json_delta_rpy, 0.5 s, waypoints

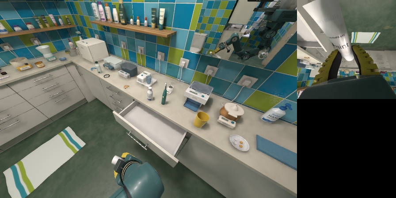R 414 24 1002, 51 25 -82, -65 74 -18, 30. Base. Head -25 45. Camera 274 -34 1487, 64 -30 -71, -42 -91 0

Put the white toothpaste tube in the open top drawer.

{"arm": {"position": {"x": -0.2, "y": 0.1, "z": -95.5}, "grip": 0.26}, "base": {"forward": 0.0, "left": -0.2, "turn_left": 0.0}}
